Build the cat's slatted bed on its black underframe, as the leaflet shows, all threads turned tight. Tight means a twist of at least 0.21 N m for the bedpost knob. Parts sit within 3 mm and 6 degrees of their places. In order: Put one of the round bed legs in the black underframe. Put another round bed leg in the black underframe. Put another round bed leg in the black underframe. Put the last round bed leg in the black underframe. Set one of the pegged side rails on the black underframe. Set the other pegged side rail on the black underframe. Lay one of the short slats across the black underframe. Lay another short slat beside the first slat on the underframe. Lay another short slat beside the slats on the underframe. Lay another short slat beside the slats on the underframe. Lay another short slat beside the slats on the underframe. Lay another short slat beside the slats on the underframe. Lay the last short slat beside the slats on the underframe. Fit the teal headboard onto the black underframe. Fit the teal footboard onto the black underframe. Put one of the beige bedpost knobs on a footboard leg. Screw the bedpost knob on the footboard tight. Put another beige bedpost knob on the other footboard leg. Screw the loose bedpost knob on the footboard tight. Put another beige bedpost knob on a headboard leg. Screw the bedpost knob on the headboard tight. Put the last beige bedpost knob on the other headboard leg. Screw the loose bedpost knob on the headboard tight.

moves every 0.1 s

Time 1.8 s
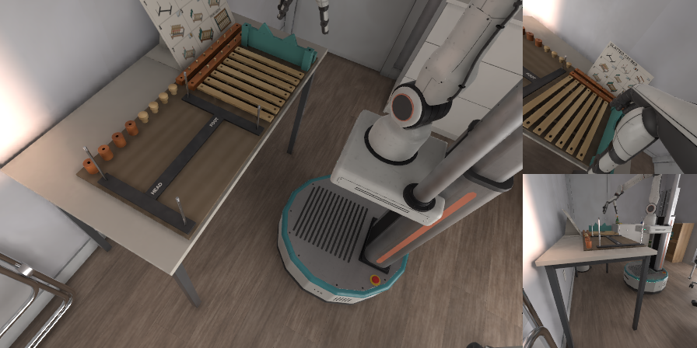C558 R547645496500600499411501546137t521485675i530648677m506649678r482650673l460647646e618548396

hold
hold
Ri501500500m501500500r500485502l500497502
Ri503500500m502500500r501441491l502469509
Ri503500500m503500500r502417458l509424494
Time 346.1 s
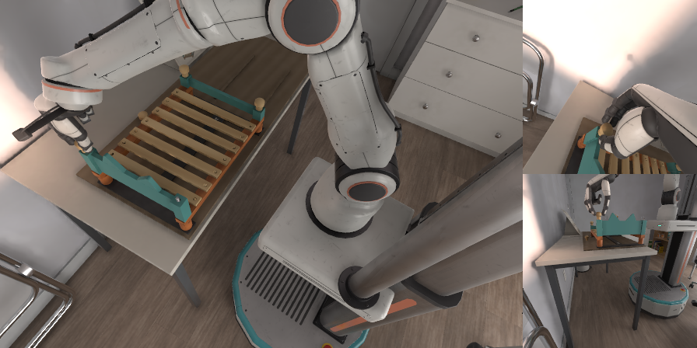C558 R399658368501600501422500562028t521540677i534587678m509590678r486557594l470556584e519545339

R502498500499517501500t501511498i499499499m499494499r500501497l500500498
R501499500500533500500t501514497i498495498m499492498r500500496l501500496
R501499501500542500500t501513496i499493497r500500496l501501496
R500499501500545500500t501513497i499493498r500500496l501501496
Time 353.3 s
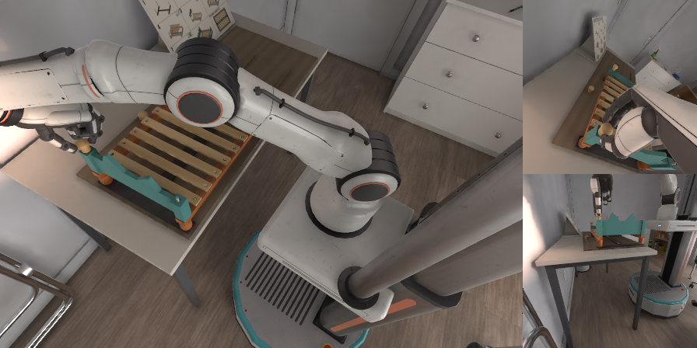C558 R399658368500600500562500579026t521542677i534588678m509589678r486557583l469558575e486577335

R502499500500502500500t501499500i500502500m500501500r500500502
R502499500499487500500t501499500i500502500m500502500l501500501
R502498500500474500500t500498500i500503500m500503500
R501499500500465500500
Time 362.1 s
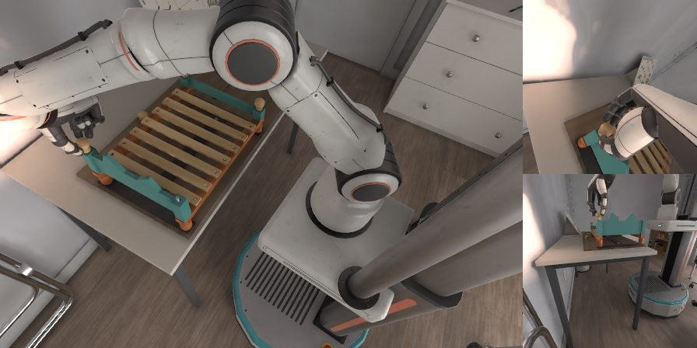C558 R399658368502600500485501599033t521539676i534594678m509594678r486557586l470556578e503556334

R502499499500456502500t500504500i500495500m500495500r499500509l501499508
R502498499500454502500t500504500i500495500
R503498499500457502500t500504500i500494500m500495500
R502497500500467502500t500499500i500494500m500500499
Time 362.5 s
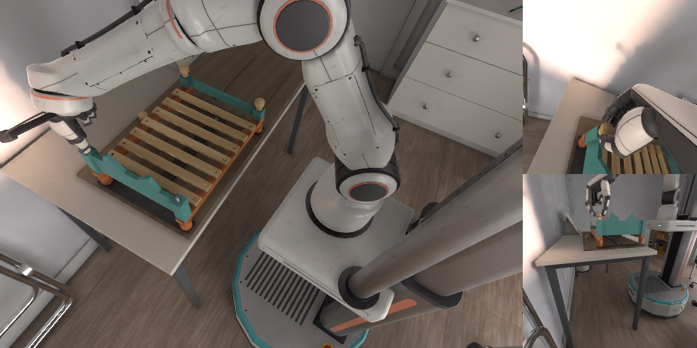C558 R399658367501600500429501570026t522542677i534589678m509590678r486557594l470556585e516546338

R502498500500482502500t499500500i499499500m500498499
R501498500500499501500t500506499i499497499m500496499r500500499l500500498
R502499500499516501500t501511497i499496498m500494498r500500496l500500496
R501499500499532500500t502514496i499493497m500492497l501500496
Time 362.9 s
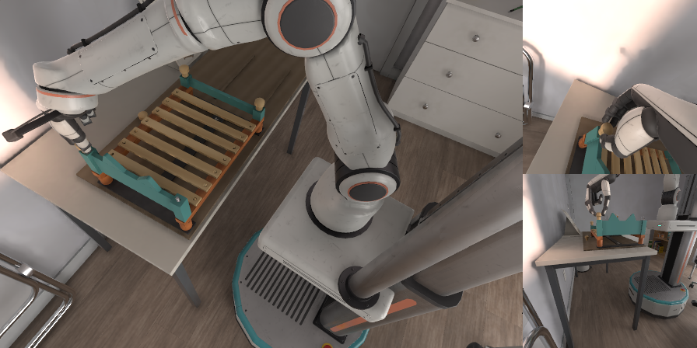C558 R399658367500600499434501575024t521544676i534588678m509590678r486557591l470556582e518546338

R501499501500542500500i499494498r500500496l501501496
R501498501500546500500t502512497m499492497r500500496l501501496
R501498501500546499500t503512497r500501496
R501498501500545499500t505512497r500501496l500501497
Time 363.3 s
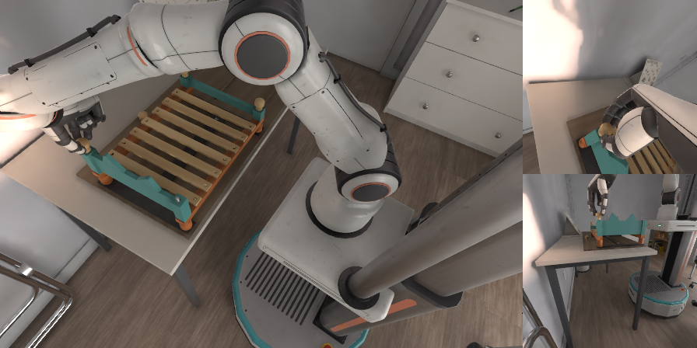C558 R399658368499600499495501600023t518543676i534587678m509588677r486557586l470557578e505554334

R501499501500544499500m500494498r500501496l500501497
R501499501500542498500
R501500501500539498500t506511497m500495498r500501497l500501498
R501501501500532499500t502505499i499498499m500497499r500500499l500500499
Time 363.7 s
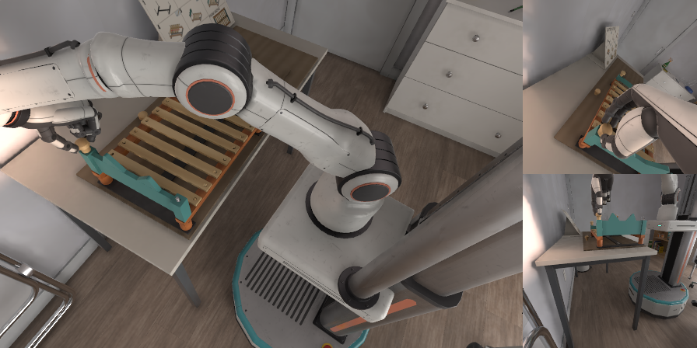C558 R399657368500600500552500586023t520543676i534587678m509589678r486558582l469559575e490571334

R502501501500525499500t499499500i500501500m500500499r500500502l500500501
R502501500499515499500i500502500m500500499
R502502500t499498500i500502500m500501500
Rt500498500i500502500m500502500
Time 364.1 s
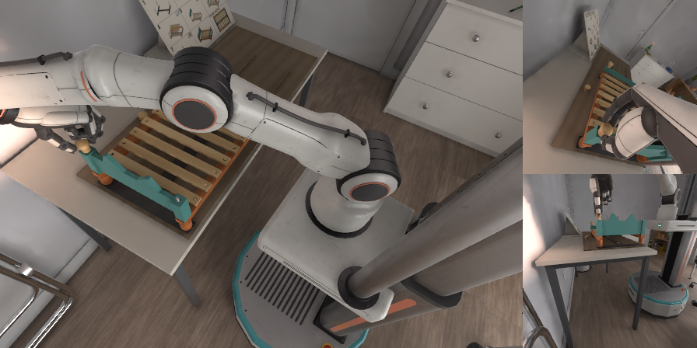C558 R399658368500600500566500575028t518541676i534589678m509590678r486558584l469558576e484581336

Rt500497500i500503500m500503500
hold
R502499500500495500500t501499500i500503500m500502500r500500503l500500502
R502498500500487500500t502500500r500498504l500499502
